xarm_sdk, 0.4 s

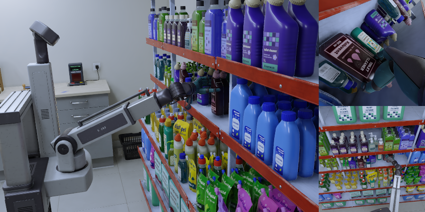R 794 -101 473, 97 -25 0, 25 97 -1, 78, tips 16 4 122, 22 98 121, 5 96 123, -12 96 120, -28 94 102. Base. Camera 167 -1565 832, 21 94 -27, 97 -23 -4
arm.set_servo_cartesian([794.4, -101.4, 473.3, -80.0, 89.4, -94.6])
arm.set_gripper_position(714)
arm.move_thumb(15.5, 3.8, 122.4)
arm.move_index(22.5, 97.7, 120.9)
arm.move_middle(5.2, 96.2, 122.8)
arm.move_ring(-11.6, 96.2, 119.8)
arm.move_little(-28.4, 94.1, 102.3)
base.move(0.0, 0.0, 0.0)

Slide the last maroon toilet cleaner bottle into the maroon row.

arm.set_servo_cartesian([796.8, -87.7, 464.9, -76.6, 89.2, -90.4])
arm.set_gripper_position(573)
arm.move_thumb(12.5, 37.1, 116.7)
arm.move_index(21.7, 86.0, 122.8)
arm.move_middle(5.2, 83.2, 122.8)
arm.move_ring(-11.6, 90.4, 120.4)
arm.move_little(-28.4, 94.2, 102.8)
base.move(0.2, 0.1, 0.0)
